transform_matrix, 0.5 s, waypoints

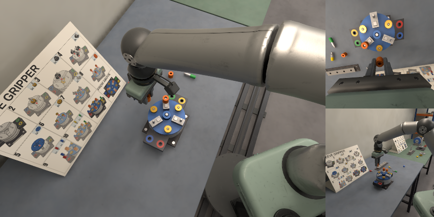R 418 419 167, 0 1 -100, -64 77 0, 21. Base. Camera 155 464 686, 37 -14 -92, -34 -94 1
matrix: -0.770 -0.638 0.003 0.418 -0.638 0.770 0.007 0.419 -0.007 0.003 -1.000 0.167; gripper: 0.021
base: 0.000 0.000 0.000

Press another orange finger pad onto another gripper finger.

matrix: -0.720 -0.694 -0.004 0.332 -0.694 0.720 -0.005 0.339 0.007 -0.001 -1.000 0.160; gripper: 0.000
